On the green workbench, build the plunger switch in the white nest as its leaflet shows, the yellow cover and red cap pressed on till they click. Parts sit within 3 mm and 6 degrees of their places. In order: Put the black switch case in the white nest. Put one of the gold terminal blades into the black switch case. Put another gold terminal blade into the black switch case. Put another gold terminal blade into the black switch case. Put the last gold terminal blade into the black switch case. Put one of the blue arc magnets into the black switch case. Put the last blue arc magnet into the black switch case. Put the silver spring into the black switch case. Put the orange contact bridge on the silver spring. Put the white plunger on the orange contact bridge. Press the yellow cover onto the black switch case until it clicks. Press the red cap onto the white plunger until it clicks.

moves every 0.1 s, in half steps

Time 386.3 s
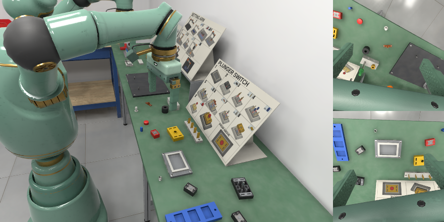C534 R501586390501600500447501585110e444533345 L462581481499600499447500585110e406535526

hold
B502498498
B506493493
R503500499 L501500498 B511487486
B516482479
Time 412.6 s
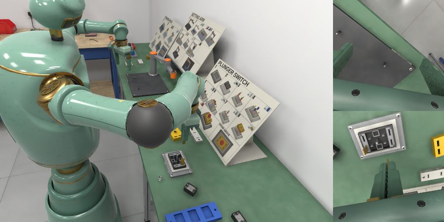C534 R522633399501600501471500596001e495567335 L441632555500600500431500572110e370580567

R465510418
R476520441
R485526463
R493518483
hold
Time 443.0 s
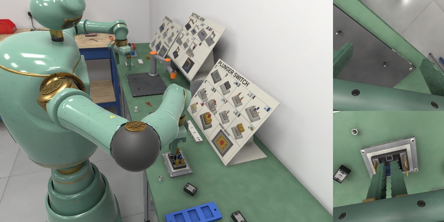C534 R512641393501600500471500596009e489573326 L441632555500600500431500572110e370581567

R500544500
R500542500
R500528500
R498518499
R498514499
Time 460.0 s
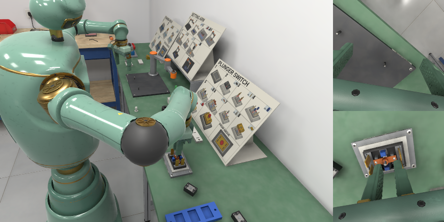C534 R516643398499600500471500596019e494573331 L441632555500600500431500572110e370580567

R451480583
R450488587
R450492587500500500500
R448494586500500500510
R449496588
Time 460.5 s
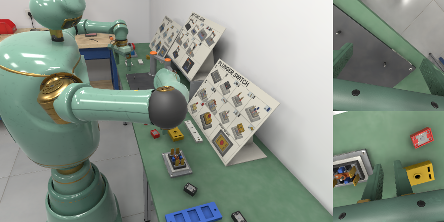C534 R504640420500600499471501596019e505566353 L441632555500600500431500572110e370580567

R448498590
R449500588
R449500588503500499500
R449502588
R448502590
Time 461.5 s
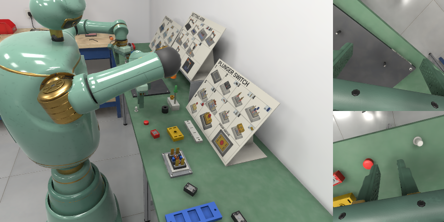C534 R475642471500600499471501596029e502563409 L441632555500600500431500572110e370580567

R463516569
R472522551
R482524531
R493516514
hold
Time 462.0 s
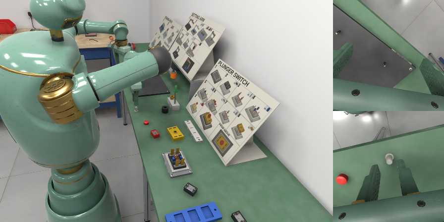C534 R468647483500600499471501596029e496567422 L441632555500600500431500572110e370580567

hold
hold
R504518502
R504538500
R503540499
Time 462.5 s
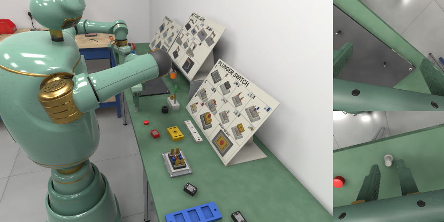C534 R469650484500600500471500596029e497570422 L441632555500600500431500572110e370580567

R500532500
R500520500
R501510498
hold
hold
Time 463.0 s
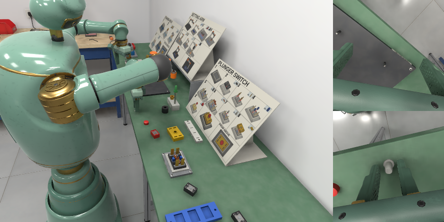C534 R469657483500600500471500596029e497574423 L441632555500600500431500572110e370580567

hold
R500498500500500500471
hold
hold
R498500499
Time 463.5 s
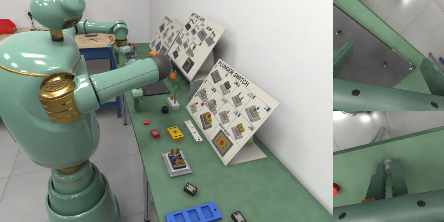C534 R469657483500600500471500596011e497574423 L441632555500600500431500572110e370580567

R499488497
R503466495
R513450478
R527446451
R538452429
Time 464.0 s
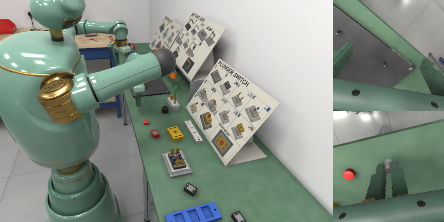C534 R473646476500600501471499596011e499567416 L441632555500600500431500572110e370580567

R544462417
R549472412
R549478411e526488399
R550482409498500499500e521496401
R550484409
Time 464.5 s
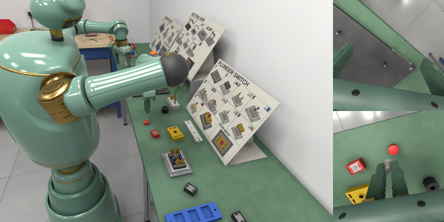C534 R486639452500600501471499596011e507561389 L441632555500600500431500572110e370580567

R550488409
R550490409
R550492409
R551494407
R551496407
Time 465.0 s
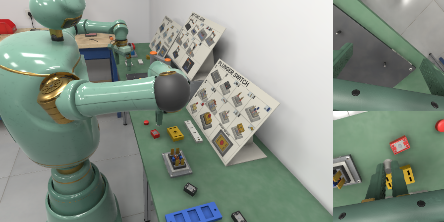C534 R500637427500600501471499596011e506562360 L441632555500600500431500572110e370580567

R550498409
R550500409
R551502407
R549506412
R543510423
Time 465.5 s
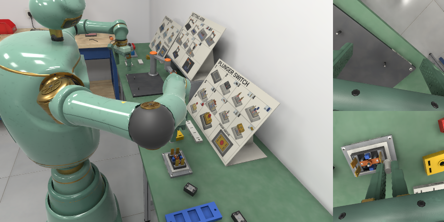C534 R513638403500600501471499596011e496568336 L441632555500600500431500572110e370580567

R533514438
R523520458
R513518475
R505510489
hold
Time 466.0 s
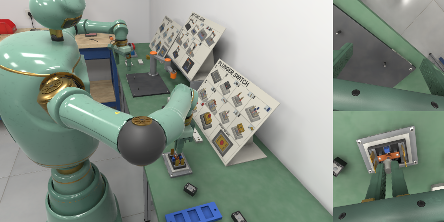C534 R518641395500600500471500596011e492573329 L441632555500600500431500572110e370580567

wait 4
R497498501
hold
hold
hold
R500510500
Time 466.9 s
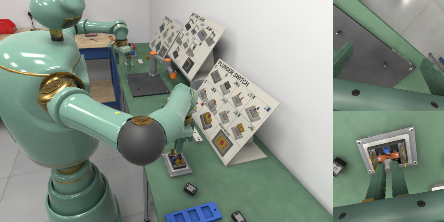C534 R518641395500600500471500596011e492572329 L441632555500600500431500572110e370580567

R500520500
R500520500
R501514498
R500514500
R498516499
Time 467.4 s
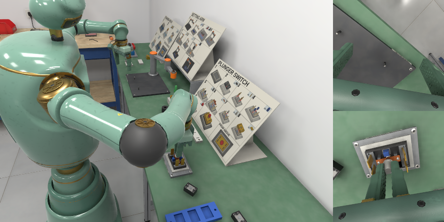C534 R518647395500600500471500596011e493574329 L441632555500600500431500572110e370580567

hold
R500502500
hold
hold
R500500500500500500514
R500500500500500500508
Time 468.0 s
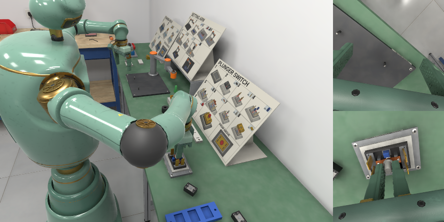C534 R518647395500600500471500596013e493575330 L441632555500600500431500572110e370580567

R497494501
R498472504
R500448513500498500500
R498446544500496500500
R497456577500494500500
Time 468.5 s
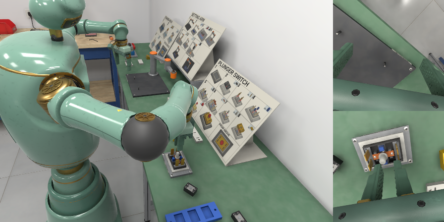C534 R518639400501600500470500595019e495571333 L441632555500600500431500572110e370580567

R496472597500494500500
R496490601500494500540
R495506603502494501540
R496518601502494501540
R496532588502494501538
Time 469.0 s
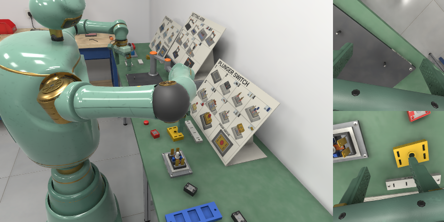C534 R517637427500600499464500593071e506566358 L441632555500600500431500572110e370580567

R498540571501494498500
R498544544
R499542520503496499500
R499526506
R500508500
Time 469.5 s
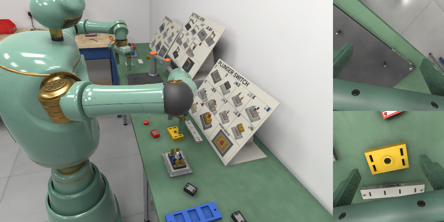C534 R517647438500600500460500592096e510572369 L441632555500600500431500572110e370580567

hold
hold
R501522498
R504544497
R502546496
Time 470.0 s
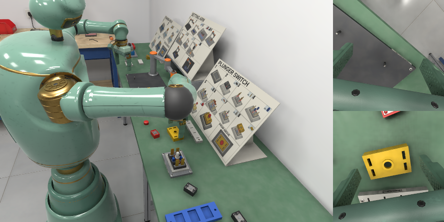C534 R517653438500600500460500592096e510575370 L441632555500600500431500572110e370580567

R501538498
R500524500
R498512499
hold
hold
hold
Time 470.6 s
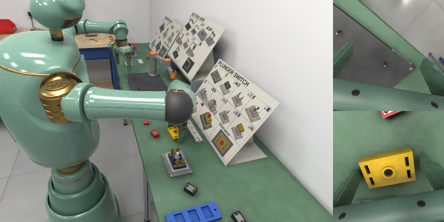C534 R517658438500600500460500592096e510579370 L441632555500600500431500572110e370580567

R500498500500500500460
R500498500500500500460
R500500500500500500460
R500500500500500500490
R499486497500502500490
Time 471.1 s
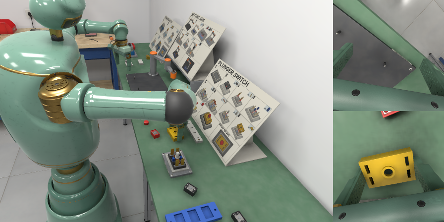C534 R518658438500600500460500592075e510579370 L441632555500600500431500572110e370580567

R500462496500502500490
R498440481500502500500
R500428455500504500500
R501434431500506500500
R500446411497506501500
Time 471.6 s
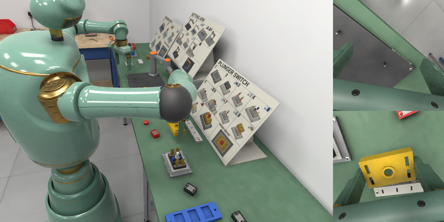C534 R518643429501600501463499593075e507570359 L441632555500600500431500572110e370580567

R501460400497506501500
R501474395499506502500
R500488397500506500500
R499500403498506499500
R500514424497504501500
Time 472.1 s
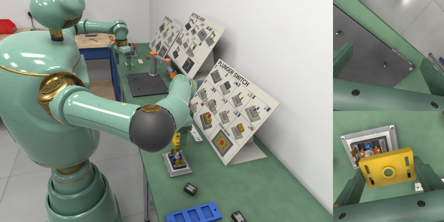C534 R517637402501600501469499595075e495570334 L441632555500600500431500572110e370580567

R500524451497504501500
R500524473
R501512489500502500500
R499502497
hold
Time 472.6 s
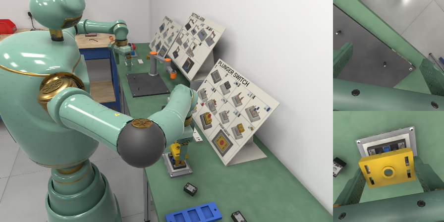C534 R518642395501600500471500596075e492574328 L441632555500600500431500572110e370580567

hold
R500512500499500502500
R500524500
R500524500499500502500
R500516500
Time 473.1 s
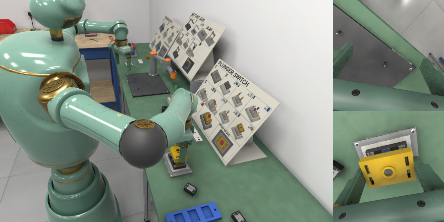C534 R518646395499600500471500596075e493575329 L441632555500600500431500572110e370580567

R498510499
R498508499
R500508500
R500506500
R500506500
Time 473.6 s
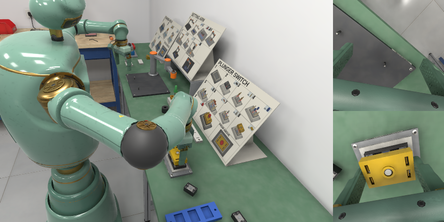C534 R518648395499600500471500596075e493576330 L441632555500600500431500572110e370580567

R498506499
R498504499
hold
hold
R500504500
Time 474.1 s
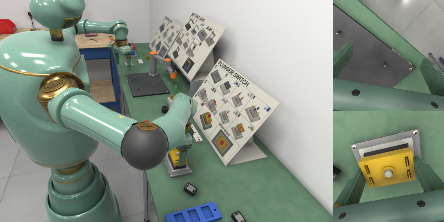C534 R518649395499600500471500596075e493576330 L441632555500600500431500572110e370580567

R500510500
R500510500
R500508500
R500508500
R500510500
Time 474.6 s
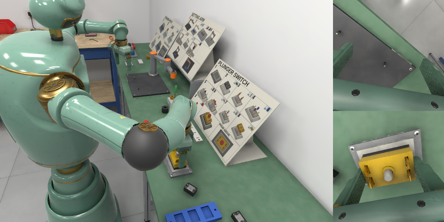C534 R518652395500600500471500596075e494577330 L441632555500600500431500572110e370580567

R500512500
R500514500
hold
R500512500
R500504500
R500494500
R500492500
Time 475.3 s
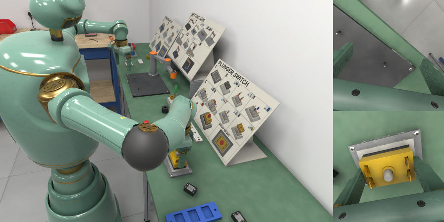C534 R518652395499600500471500596075e494577330 L441632555500600500431500572110e370580567

hold
hold
hold
hold
R500502500e499494497
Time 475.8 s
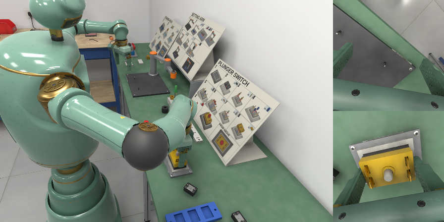C534 R518651395499600500471500596075e494577330 L441632555500600500431500572110e370580567

R500504500e500494500
R500504500
R500502500500500500514
R500500500500500500508
hold
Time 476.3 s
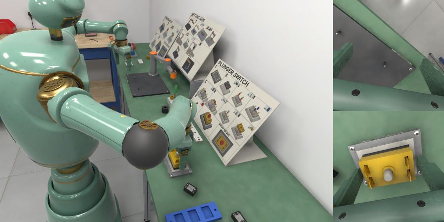C534 R518652395499600500471500596085e494577330 L441632555500600500431500572110e370580567

R498500499
R498496499
R497474501
R496448507
R484436528
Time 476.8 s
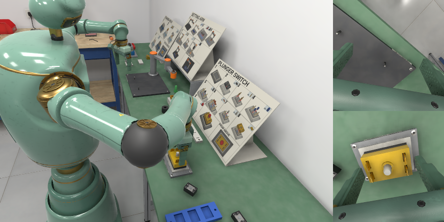C534 R517646396499600500471500596083e493574330 L441632555500600500431500572110e370580567

R470438550
R460450570
R453464579500500500461
R451476585
R450484587
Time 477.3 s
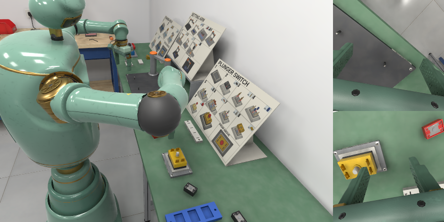C534 R507634415500600500471500596050e501565345 L441632555500600500431500572110e370580567

R450492587e527468590
R449498588
R449504588
R450508587
R451518585
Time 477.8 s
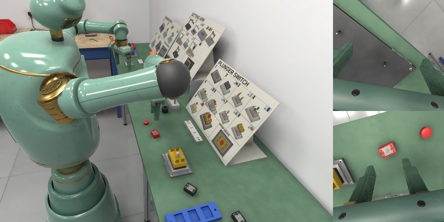C534 R493634439500600499471501596044e506558372 L441632555500600500431500572110e370580567

R454528582
R460538571
R467544557
R480544535
R492540516
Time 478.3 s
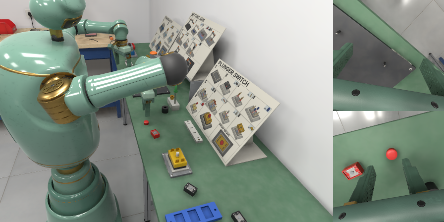C534 R484644456500600499471501596044e507563394 L441632555500600500431500572110e370580567

R498524504
R499508502
hold
R500500500
R500504500
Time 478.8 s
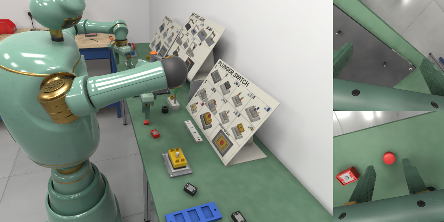C534 R483648457500600500471500596044e507565395 L441632555500600500431500572110e370580567

R502522501
R502542501
R502548501
R500540500
R500524500
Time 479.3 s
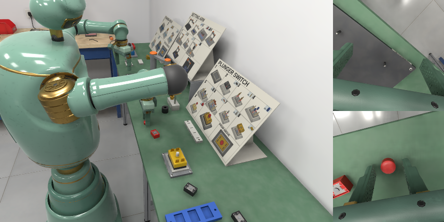C534 R484658458500600500471500596044e508572397 L441632555500600500431500572110e370580567

R498512499
hold
hold
hold
R500500500501500498460
R500500500500500500460
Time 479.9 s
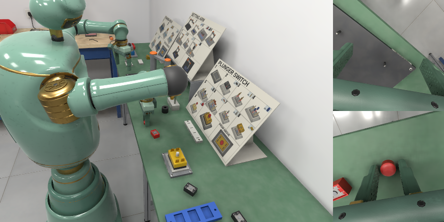C534 R484659458500600500471500596023e508573397 L441632555500600500431500572110e370580567

R498498499500500500468
hold
R502486496
R504462493
R512444477
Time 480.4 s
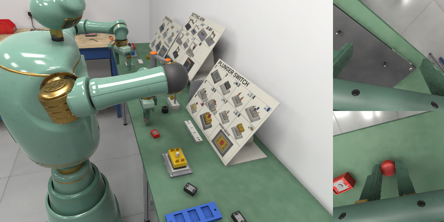C534 R484655457500600501471500596023e508570395 L441632555500600500431500572110e370580567

R527438451
R540444430e504470412
R545454415e499480394
R549466406e493490389
R553474404
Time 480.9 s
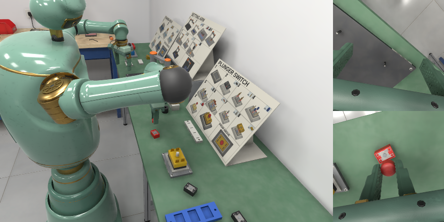C534 R495641438500600501471499596023e508562370 L441632555500600500431500572110e370580567

R553482404
R553486404
R552490401
R554496402
R552502405
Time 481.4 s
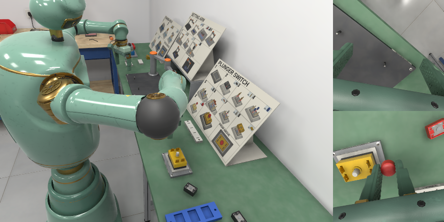C534 R509637411500600501471499596023e499566341 L441632555500600500431500572110e370580567

R548508414
R537514431
R526524453
R513522473
R505510489
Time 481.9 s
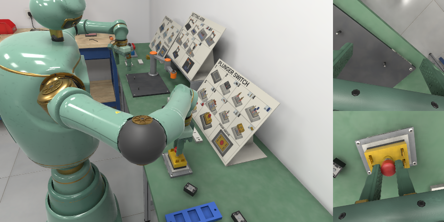C534 R517642395500600500471500596023e492572329 L441632555500600500431500572110e370580567

hold
hold
R500504500
R500508500501500498500
R500510500
R498510499
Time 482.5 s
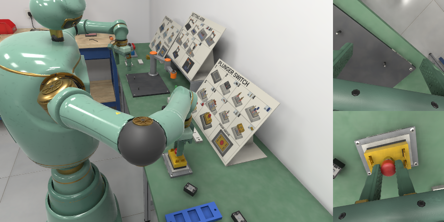C534 R518644395501600500471500596023e492573329 L441632555500600500431500572110e370580567

R498506499
R500502500
R500500500
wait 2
R498504499
R500510500
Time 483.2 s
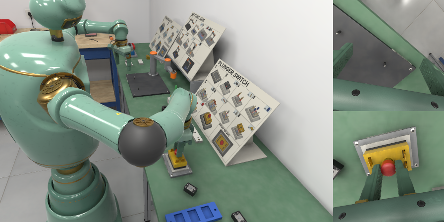C534 R518645395501600500471500596023e492573329 L441632555500600500431500572110e370580567

R500512500
R498514499
hold
R500510500
R501500498
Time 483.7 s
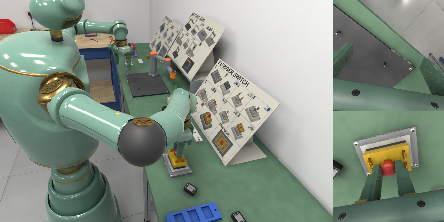C534 R518645395501600500471500596023e492574329 L441632555500600500431500572110e370580567

R501490498
R500488500
hold
hold
hold
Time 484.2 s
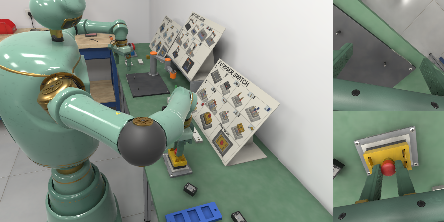C534 R518644395501600500471500596023e492573329 L441632555500600500431500572110e370580567

R498502499
R498506499
R500506500
R500502500500500500514
R500500500500500500508
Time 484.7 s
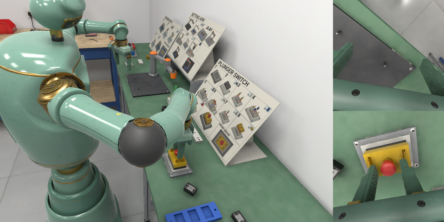C534 R518645395501600500471500596037e492574329 L441632555500600500431500572110e370580567

R498496499
R498476499
R500456500
R500444500
R500440500
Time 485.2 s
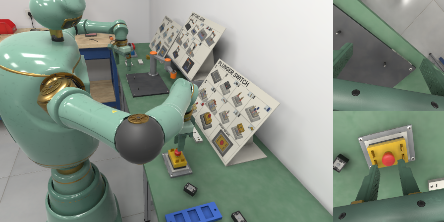C534 R518635395501600501471500596031e491571328 L441632555500600500431500572110e370580567

R498446499
R500460500
R500478500
hold
hold
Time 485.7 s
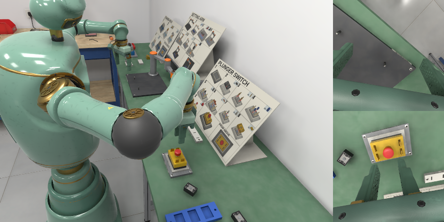C534 R518628395501600501471500596031e490567328 L441632555500600500431500572110e370580567

hold
hold
hold
hold
hold
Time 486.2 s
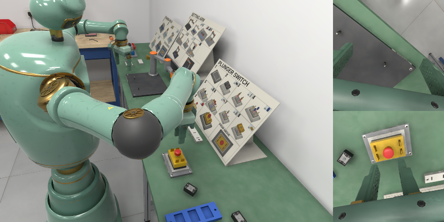C534 R518628395501600500471500596031e490567328 L441632555500600500431500572110e370580567

hold
hold
hold
hold
hold
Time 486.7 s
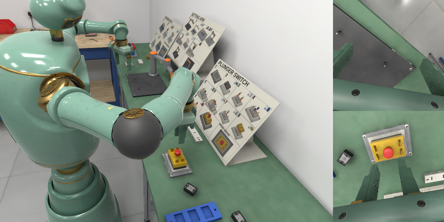C534 R518628395501600500471500596031e490567328 L441632555500600500431500572110e370580567

done
